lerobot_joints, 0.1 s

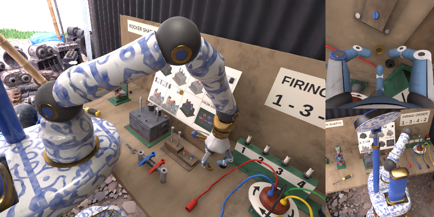R joints 49 53 23 94 -30 39 -8, 480 -273 39, 1 0 -100, 100 -6 1, 42, tips 0 -29 133, 25 15 133, -25 15 133. Torso joints 588. Base. Camera -40 -470 609, 61 58 -54, 72 -69 7
{"j1.pos": 49.5, "j2.pos": 53.3, "j3.pos": 22.9, "j4.pos": 94.0, "j5.pos": -29.5, "j6.pos": 38.6, "j7.pos": -8.2, "grip.pos": 30, "thumb_x.pos": 0.0, "thumb_y.pos": -29.5, "thumb_z.pos": 132.9, "index_x.pos": 25.3, "index_y.pos": 14.5, "index_z.pos": 132.6, "middle_x.pos": -24.9, "middle_y.pos": 14.5, "middle_z.pos": 132.6, "t1.pos": 587.9, "forward.pos": 0.0, "left.pos": 0.0, "turn_left.pos": 0.0}

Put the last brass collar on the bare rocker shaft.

{"j1.pos": 48.7, "j2.pos": 55.7, "j3.pos": 21.6, "j4.pos": 93.5, "j5.pos": -30.3, "j6.pos": 36.5, "j7.pos": -7.7, "grip.pos": 30, "thumb_x.pos": 0.0, "thumb_y.pos": -29.4, "thumb_z.pos": 132.9, "index_x.pos": 25.6, "index_y.pos": 14.6, "index_z.pos": 132.7, "middle_x.pos": -25.2, "middle_y.pos": 14.6, "middle_z.pos": 132.7, "t1.pos": 587.9, "forward.pos": -0.2, "left.pos": 0.2, "turn_left.pos": 0.0}
